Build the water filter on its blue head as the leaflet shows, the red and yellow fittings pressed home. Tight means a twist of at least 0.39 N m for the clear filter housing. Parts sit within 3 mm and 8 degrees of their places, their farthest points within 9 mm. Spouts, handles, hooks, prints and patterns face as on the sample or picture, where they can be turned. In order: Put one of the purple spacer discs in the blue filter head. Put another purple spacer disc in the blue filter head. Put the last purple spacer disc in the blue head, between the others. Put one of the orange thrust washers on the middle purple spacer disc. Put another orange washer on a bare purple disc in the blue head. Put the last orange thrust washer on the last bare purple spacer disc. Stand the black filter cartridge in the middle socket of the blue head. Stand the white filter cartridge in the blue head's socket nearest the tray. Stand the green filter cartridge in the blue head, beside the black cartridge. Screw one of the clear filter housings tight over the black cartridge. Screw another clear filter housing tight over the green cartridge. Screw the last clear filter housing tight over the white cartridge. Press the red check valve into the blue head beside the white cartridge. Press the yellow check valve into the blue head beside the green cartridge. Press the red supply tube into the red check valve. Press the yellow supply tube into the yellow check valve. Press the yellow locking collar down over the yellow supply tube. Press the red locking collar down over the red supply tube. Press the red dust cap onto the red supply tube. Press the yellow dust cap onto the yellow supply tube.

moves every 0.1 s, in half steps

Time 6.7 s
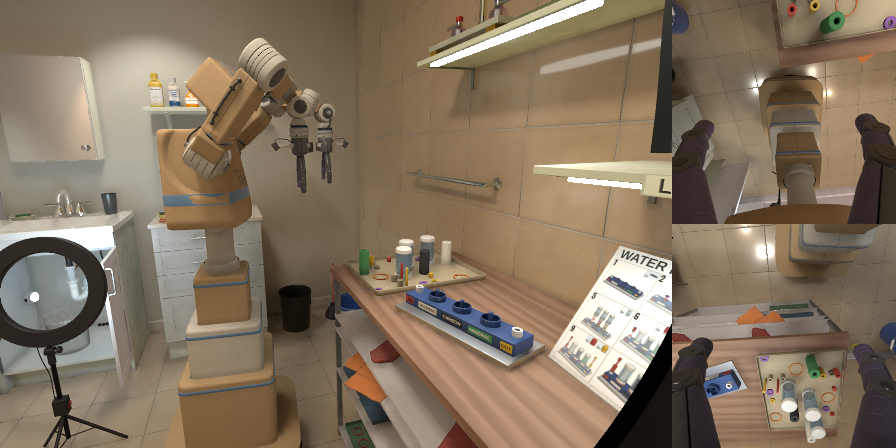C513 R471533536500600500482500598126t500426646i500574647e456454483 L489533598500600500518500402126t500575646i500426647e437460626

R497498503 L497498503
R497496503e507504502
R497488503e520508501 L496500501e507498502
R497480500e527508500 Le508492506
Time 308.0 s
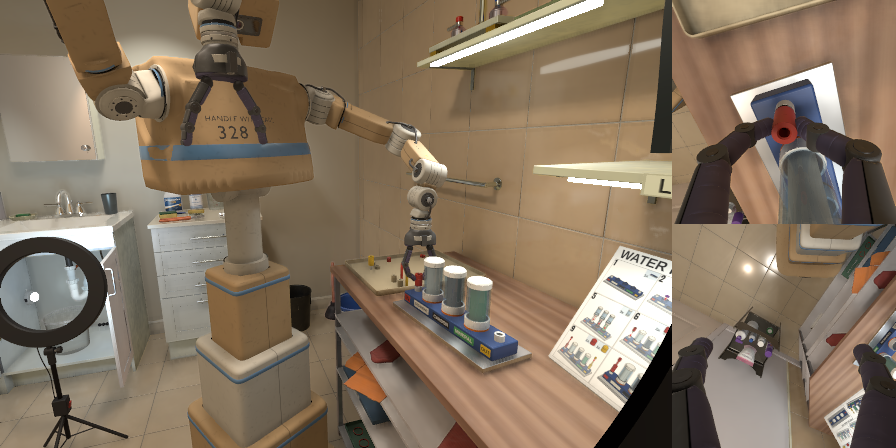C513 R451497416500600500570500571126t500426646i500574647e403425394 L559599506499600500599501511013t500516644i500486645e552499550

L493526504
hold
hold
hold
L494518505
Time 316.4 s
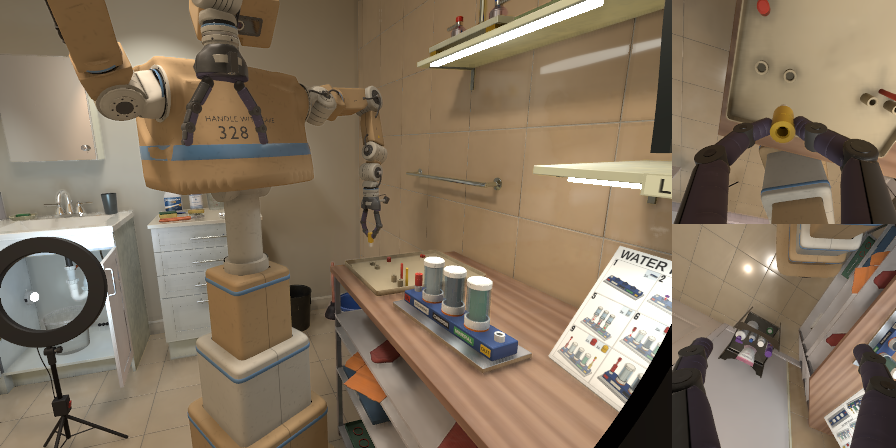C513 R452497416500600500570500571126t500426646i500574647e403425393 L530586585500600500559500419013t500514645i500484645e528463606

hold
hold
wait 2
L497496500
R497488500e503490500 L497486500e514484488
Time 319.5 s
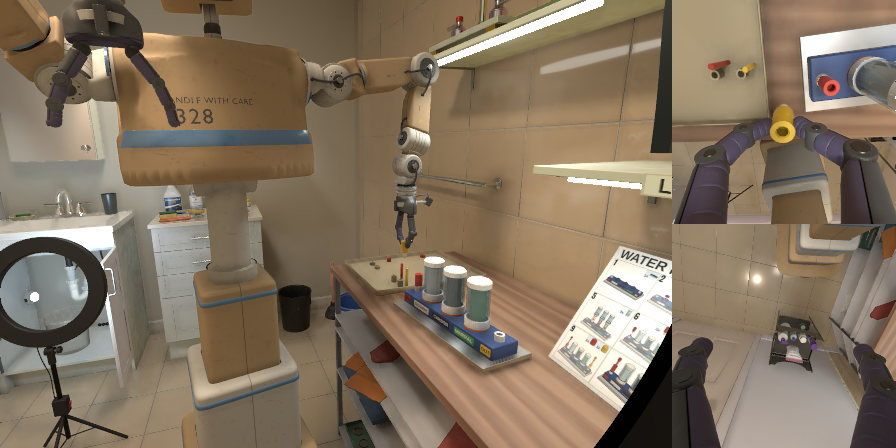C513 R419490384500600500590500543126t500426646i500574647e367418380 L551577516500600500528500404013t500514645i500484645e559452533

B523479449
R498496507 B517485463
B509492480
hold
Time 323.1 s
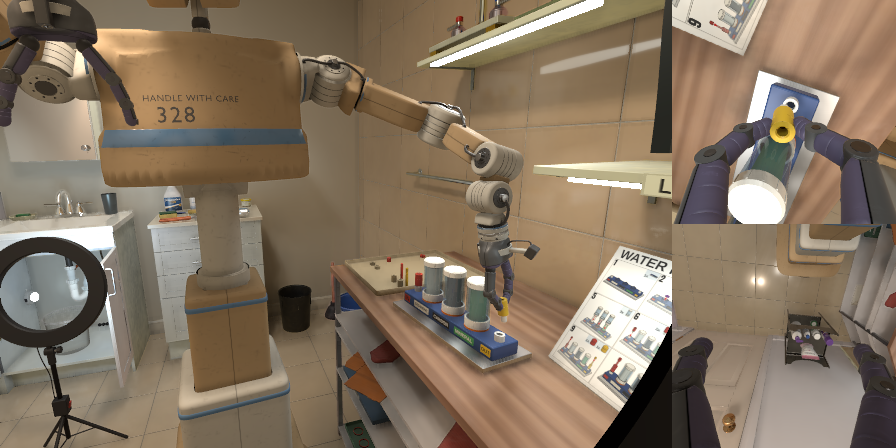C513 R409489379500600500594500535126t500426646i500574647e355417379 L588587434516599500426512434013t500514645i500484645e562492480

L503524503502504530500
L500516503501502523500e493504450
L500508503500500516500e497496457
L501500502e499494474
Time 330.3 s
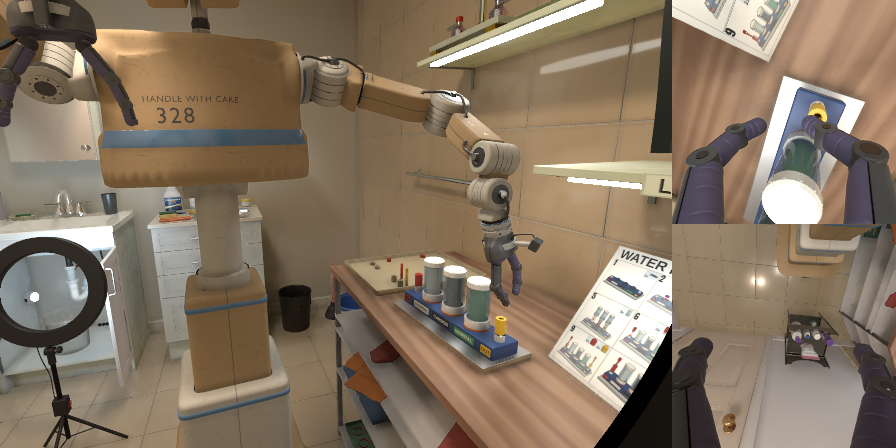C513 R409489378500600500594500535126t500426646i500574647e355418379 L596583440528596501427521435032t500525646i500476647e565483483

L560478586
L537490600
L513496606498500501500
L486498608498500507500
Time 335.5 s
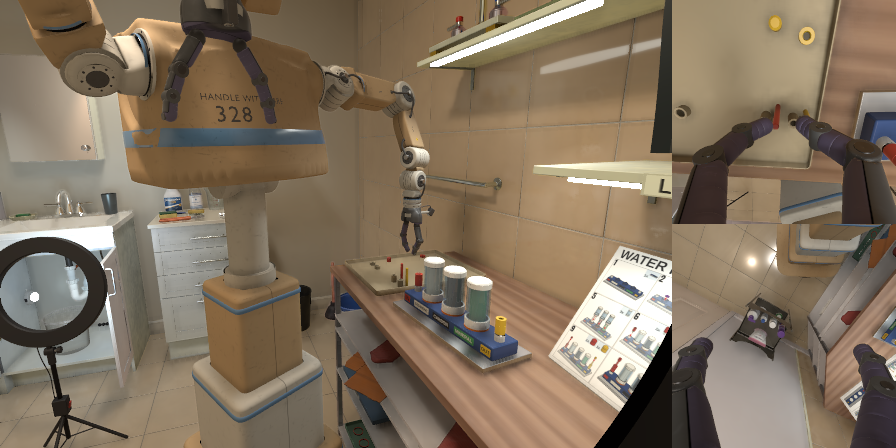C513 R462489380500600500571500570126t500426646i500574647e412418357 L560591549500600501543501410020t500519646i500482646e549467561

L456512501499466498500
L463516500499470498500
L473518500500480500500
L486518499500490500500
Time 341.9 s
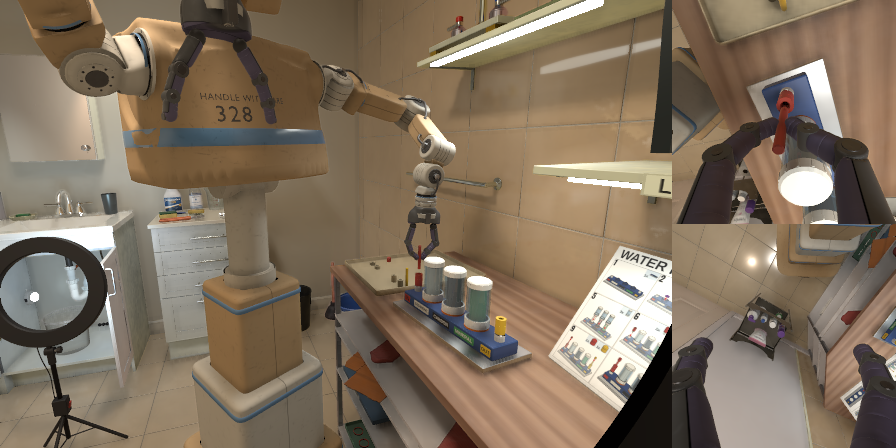C513 R462489380500600500571500570126t500426646i500574647e413418357 L559583506493600501599506508001t500508645i500489646e557479548

L497502500
hold
hold
L497502500
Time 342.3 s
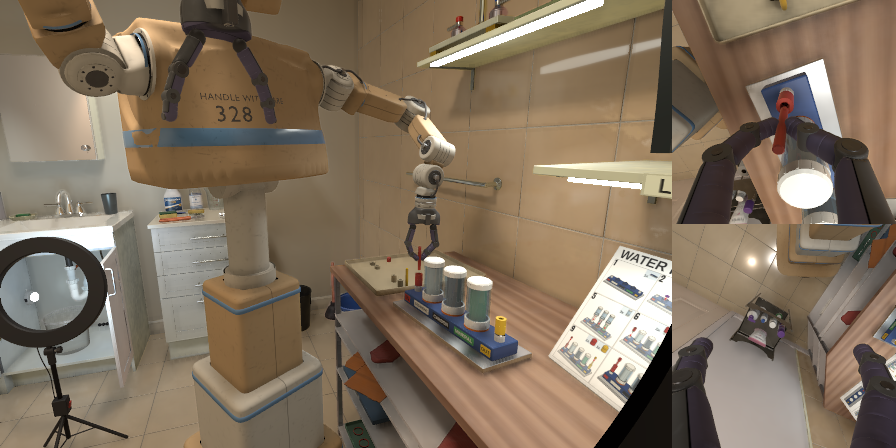C513 R462489380500600500571500570126t500426646i500574647e412418357 L559583506494600500599506508001t500508645i500489646e557480548

L497508500
L497514500
L497514500
L496514501
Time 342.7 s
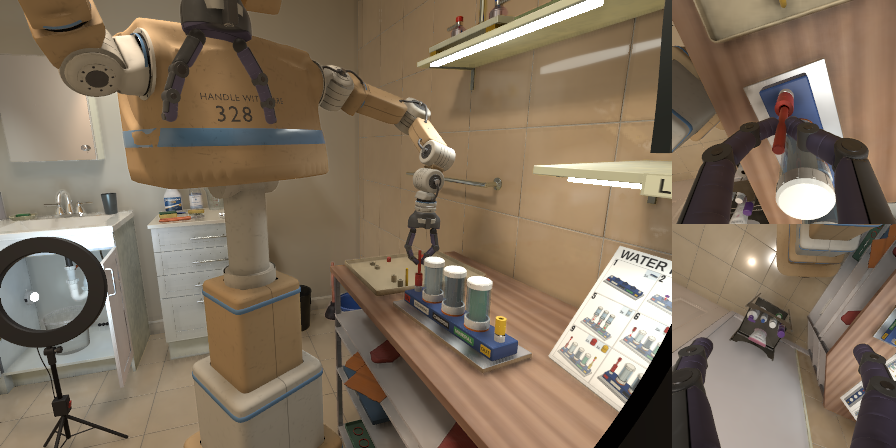C513 R462489380500600500571500570126t500426646i500574647e413418357 L559586506494600500599506508001t500508645i500489646e558481547

L496514501
L497514500
L497510500
L497504500
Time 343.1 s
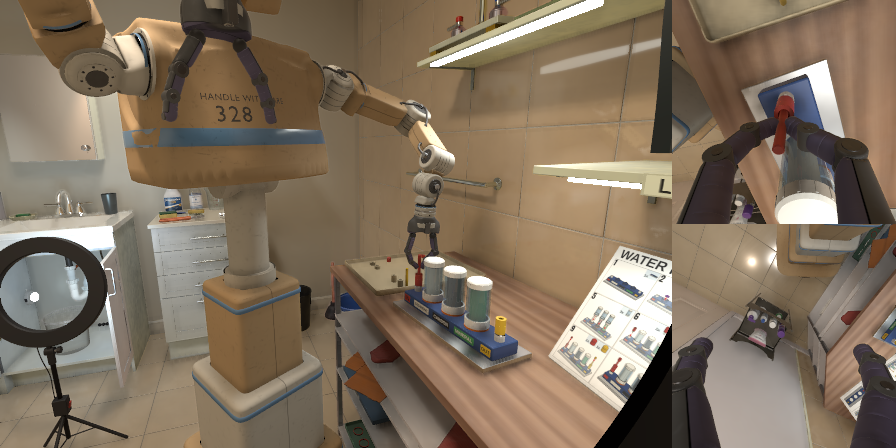C513 R462489380500600500571500570126t500426646i500574647e412418357 L559589506494600501599506508001t500508645i500489646e558483546

L497500500
hold
hold
Lt500485493i500525487
Lt500499500i500501500
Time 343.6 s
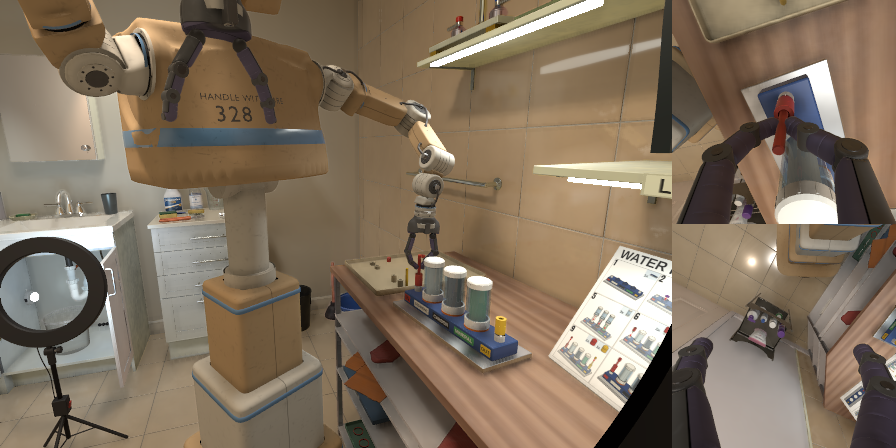C513 R462489380500600500571500570126t500426646i500574647e413418357 L559590506494600500599506508002t500508645i500489646e558483546

Lt500502500i500498500
Lt500504500i500496500
Lt500512500i500490500
Lt500516500i500487500
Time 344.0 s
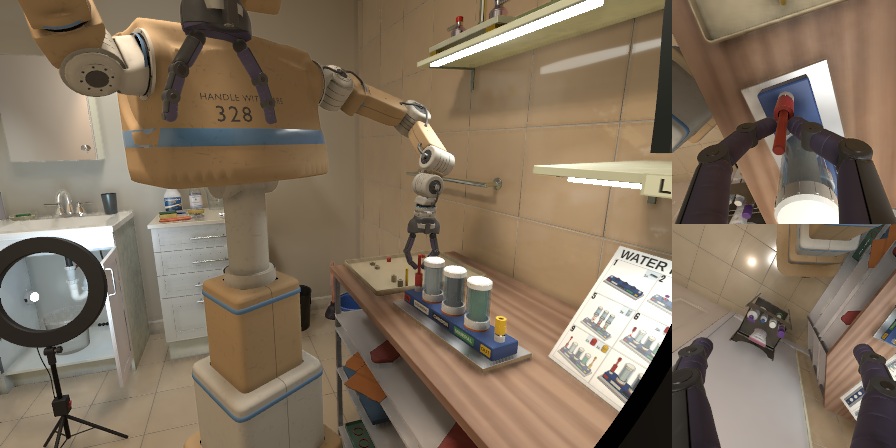C513 R462489380500600500571500570126t500426646i500574647e413418357 L559590506494600500599506508011t500513645i500485646e558483546

Lt500512500i500491500
Lt500505500i500496500
hold
hold
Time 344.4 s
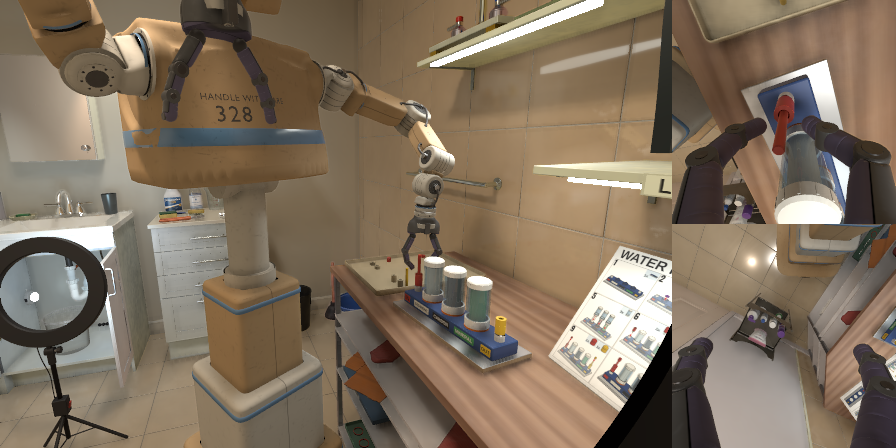C513 R462489380500600500571500570126t500426646i500574647e412418357 L559590506494600500599506508031t500524645i500476646e558483546

L497502500500500497500
L496510501500500494500
L493526501499500493500
L493542501498500491500
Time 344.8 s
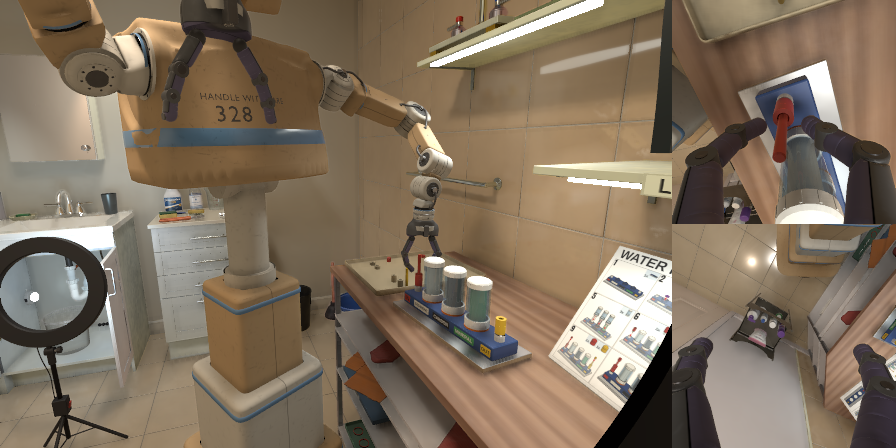C513 R462489380500600500571500570126t500426646i500574647e412418357 L559593506497600500600503508031t500524646i500476646e557485545

L494552502499500493500
L496550501
L497540500500500497500
L497526500
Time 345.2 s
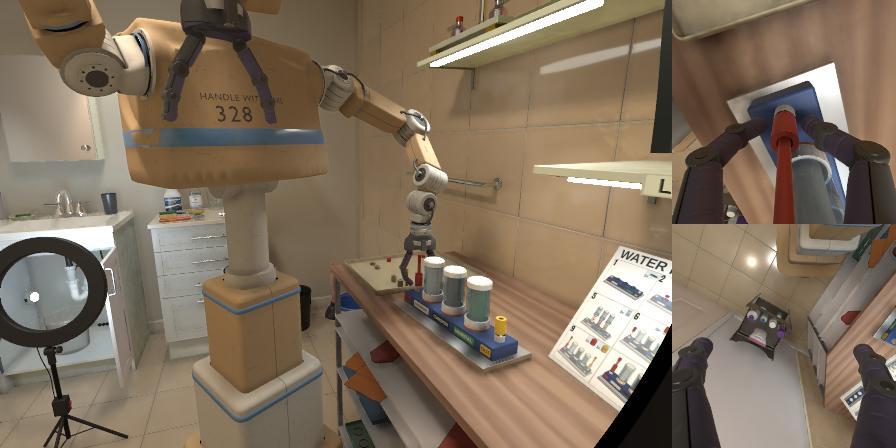C513 R462489380500600500571500570126t500426646i500574647e412418357 L559603506500600500600500508031t500524646i500476646e556491543

L496518501
L494514502
L493516501
L494520502
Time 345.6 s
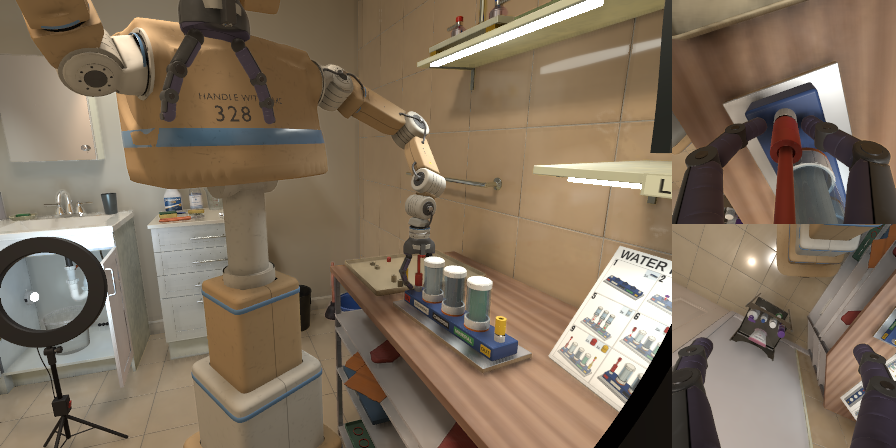C513 R461489379500600500571500570126t500426646i500574647e413418357 L558605506500600500600500508031t500524646i500476646e556493542

L495522504
hold
hold
L495524504
L494526505
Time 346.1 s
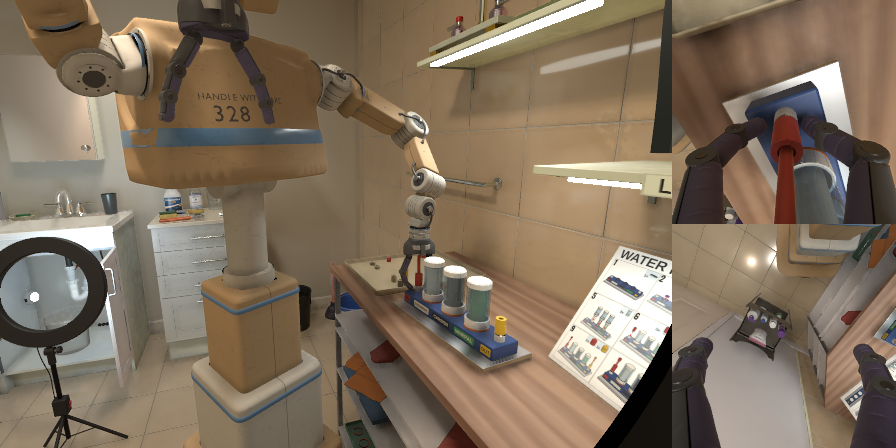C513 R461490379500600500571500570126t500426646i500574647e413418357 L558605505501600500600500508031t500524646i500476646e556493542

L494526505
hold
hold
L497516505
L497502505
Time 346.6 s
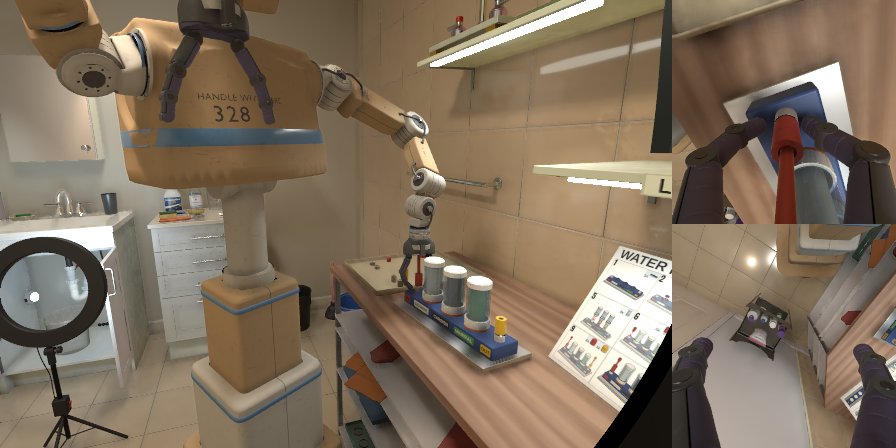C513 R461490379500600500571500570126t500426646i500574647e413418357 L558605505500600500600500508031t500524646i500476646e556493542

L498480504
L500456503t500497500i500503500
L500438500t500498500i500504499
L497432500t500497500i500503500
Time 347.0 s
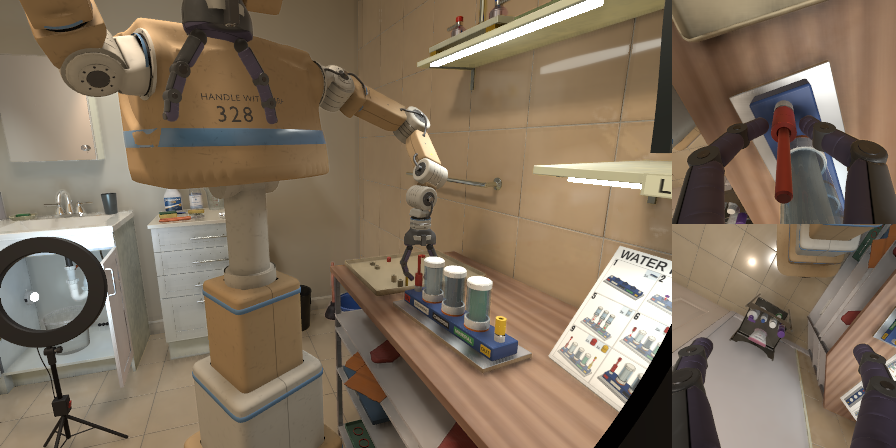C513 R462489380500600500571500570126t500426646i500574647e413418357 L559597506500600500600500508026t500522645i500479646e556488545

L497446500t500498500i500505499
L498464501t500501501i500499501
L499480498t500497499i500505499
Lt500500501i500499501
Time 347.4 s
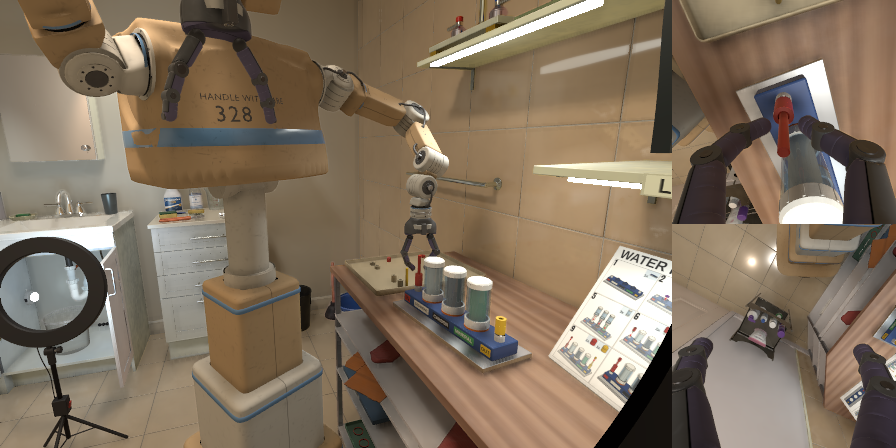C513 R462489380500600500571500570126t500426646i500574647e413418357 L559590506500600500600500508022t500520646i500481646e557484547

hold
Lt500497501i500503501
Lt500495500
Lt500494500i500505500
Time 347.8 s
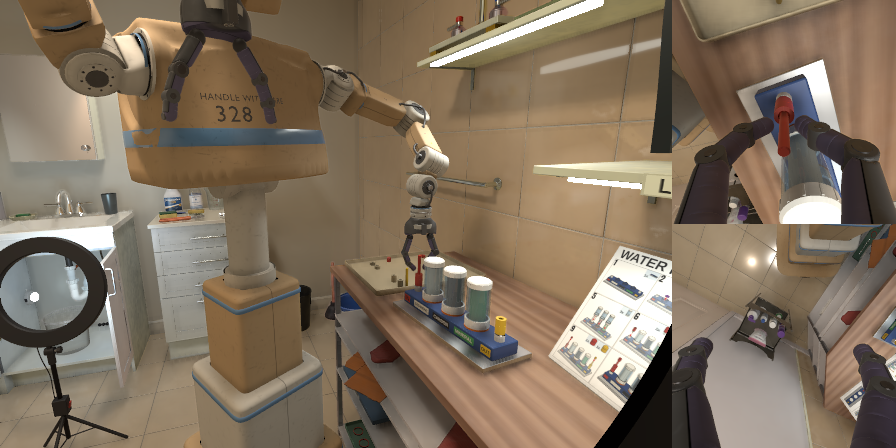C513 R462489380500600500571500570126t500426646i500574647e412418357 L559590506500600500600500508017t500517646i500484647e557484547

Lt500494500i500505500
Lt500494500i500505500
Lt500494500i500505500
Lt500494500i500506500
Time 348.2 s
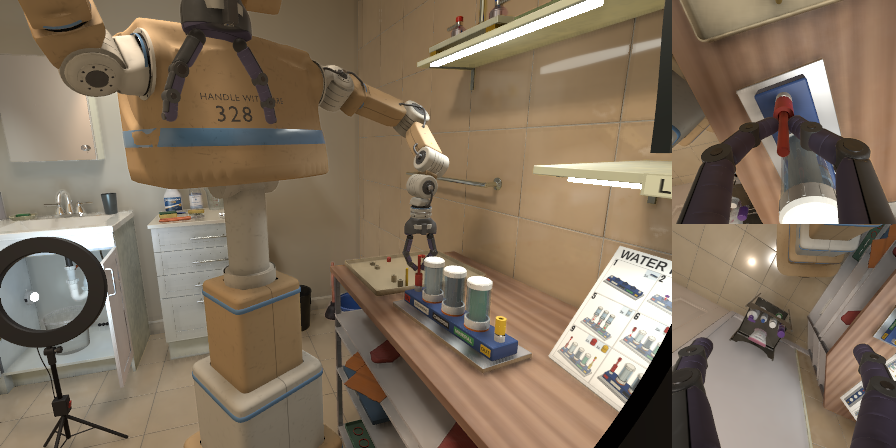C513 R462489380500600500571500570126t500426646i500574647e413418357 L559590506500600500600500508006t500511647i500488647e557484547

Lt500498499i500501499
Lt500495497i500507497
Lt500491495i500513494
Lt500488494i500517492
L496496501
L496494501
hold
L497494500
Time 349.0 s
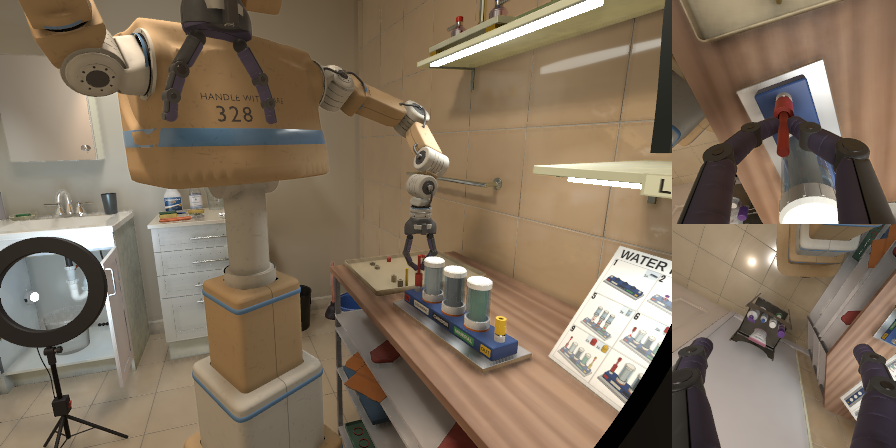C513 R462489380500600500571500570126t500426646i500574647e412418357 L559590506500600500600500508003t500510646i500490646e557484547

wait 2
Lt500494498i500508497
Lt500501500i500501500
Lt500502500i500498500
Lt500504500i500496500
Lt500505499i500494499
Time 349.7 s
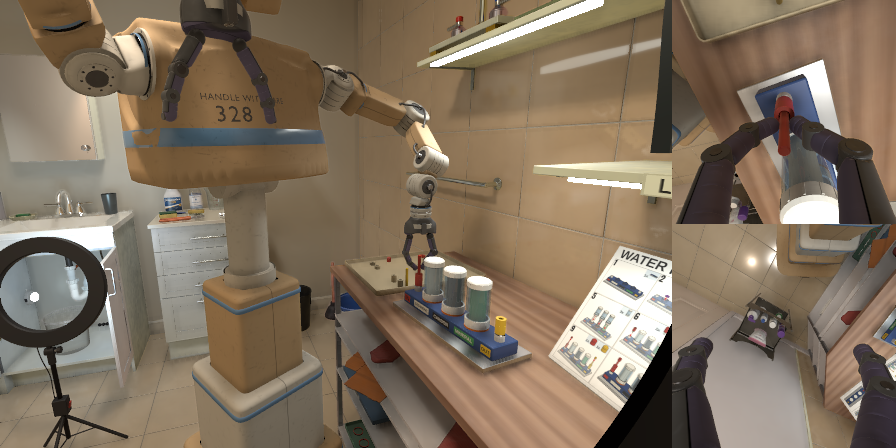C513 R462489380500600500571500570126t500426646i500574647e412418357 L559590506500600500600500508009t500513646i500487647e557484547

Li500496500
hold
Lt500501500
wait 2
L497496500
R496502501
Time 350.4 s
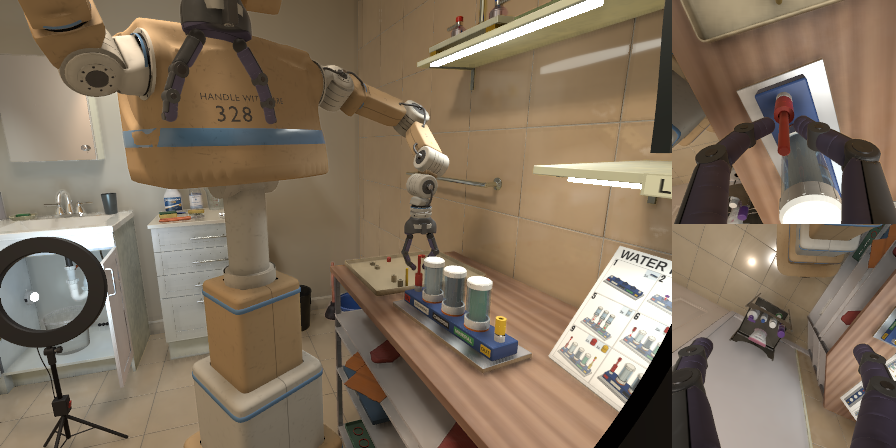C513 R462489380500600500571500570126t500426646i500574647e413418357 L559590506500600500600500508016t500517646i500484647e557483547

R496508501e503512500 Le503504500
R497514500e503518500 Le503506503
R497520500e501524502 L497496500e501510504
R496524501e501526502 L497494500e501512507
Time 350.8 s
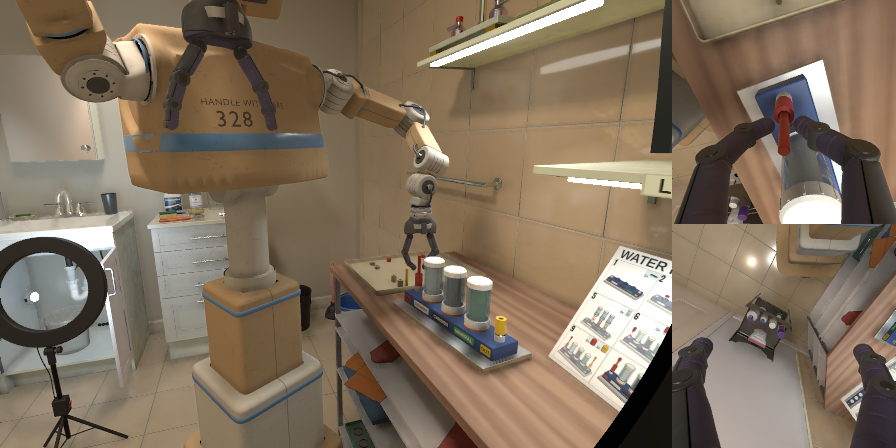C513 R462492380500600500571500570126t500426646i500574647e413421357 L559590506500600500600500508016t500517646i500484647e557484548

R496528501e503532500 Le499516508
R496532501e503534500 Le499518508
R497534500e503538500 Le499520508
R496538498e501542502 Le499522508
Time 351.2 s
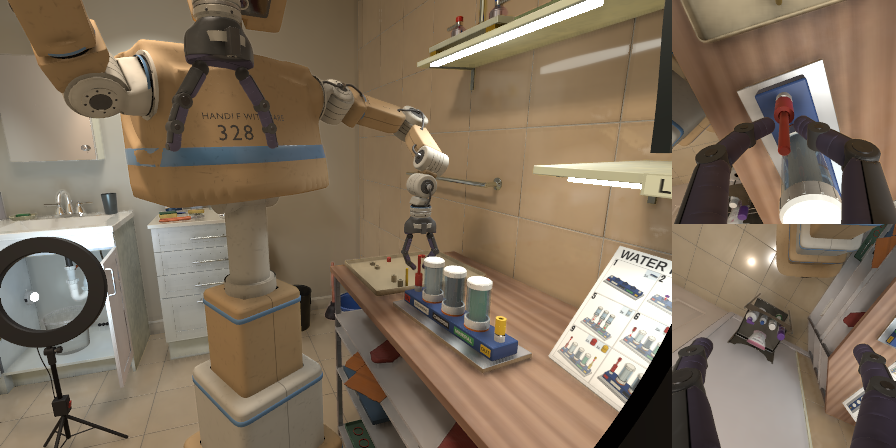C513 R462499380500600500571500570126t500426646i500574647e413428357 L559590506500600500600500508016t500517646i500484647e557488550

R494542500e503544500 Le499524508
R496542501e502544499 Le498524507
R496544501e504544499 Le498526507
R497544500e504546499 Le498526507
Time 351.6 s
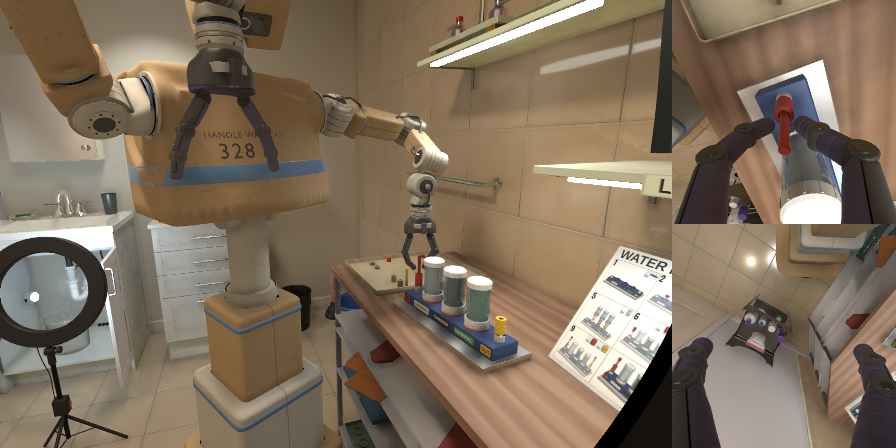C513 R462509380500600500571500570126t500426646i500574647e413437357 L559590506500600500600500508016t500517646i500484647e556492552

R497544500e504546499 Le498528507
R497544500e503546500 Le498528507
R496544501e501546502 Le497532505
R496540501e501544502 Le497532505
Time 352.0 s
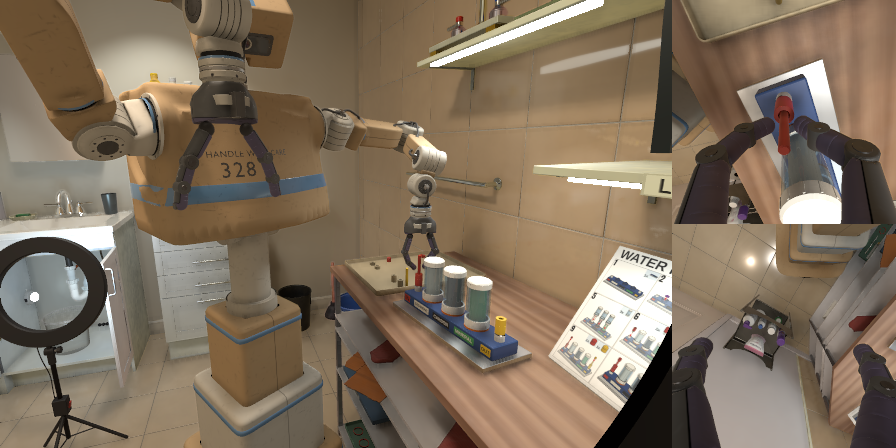C513 R462518380500600500571500570126t500426646i500574647e413446357 L559590506500600500600500508016t500517646i500484647e555498554

R496536501e501540502 Le498532504
R497532500e501538502 Le500530503
R496528498e503532500 Le498526501
R497526500e502528499 Le500522500
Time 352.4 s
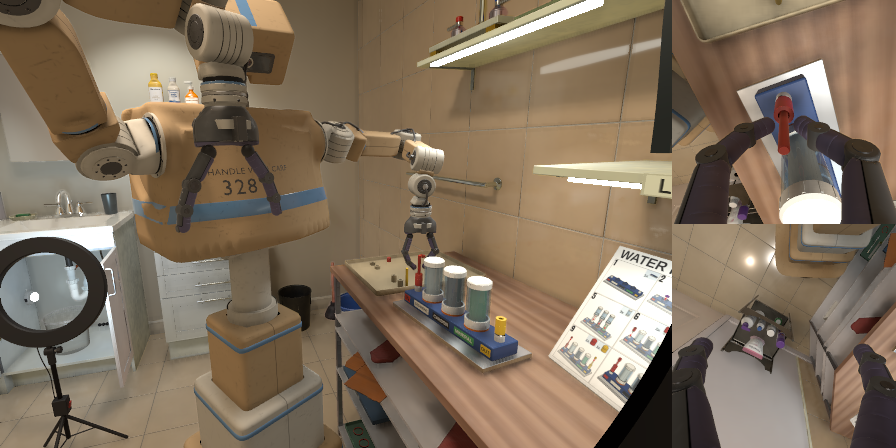C513 R462525380500600500571500570126t500426646i500574647e413454357 L559590506500600500600500508016t500517646i500484647e554503555

R496522501e502522499 L496500501e500518500
R496516501e503518500 Le502514499
R496510501e503514500
hold
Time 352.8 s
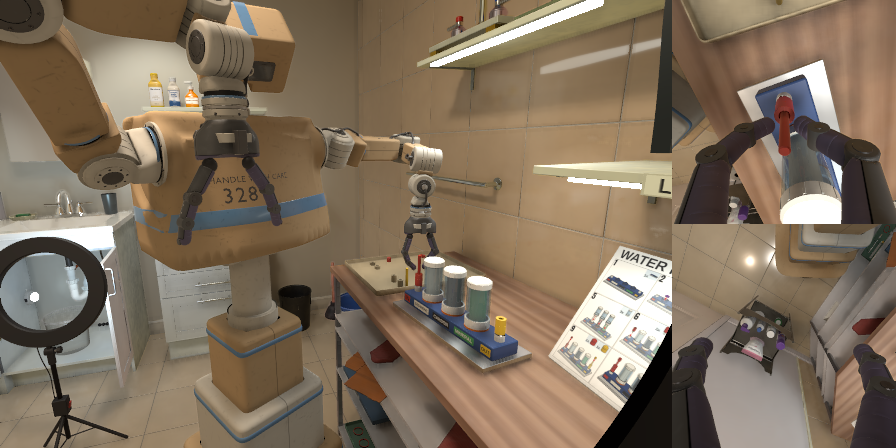C513 R462529380500600500571500570126t500426646i500574647e413458357 L559590506500600500600500508016t500517646i500484647e554506555

hold
hold
hold
R497498500 L497496500
R497488500e503490500 L497486500e502492499
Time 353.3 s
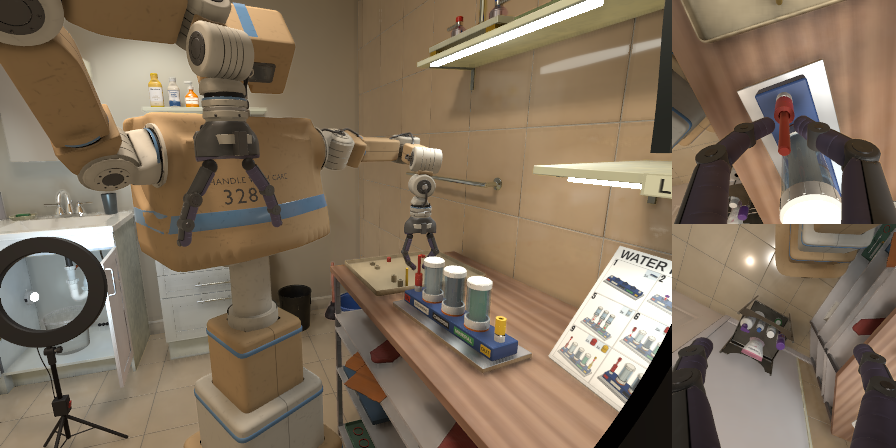C513 R462529380500600500571500570126t500426646i500574647e413458357 L559590506500600500600500508016t500517646i500484647e554506555

R496470498e501472502 L497470500e502476499
R497454500e501458502 L497454500e502462499
R496446501e501452504 L497444500e502456499
R496450501e503454503 L497448500e500456500
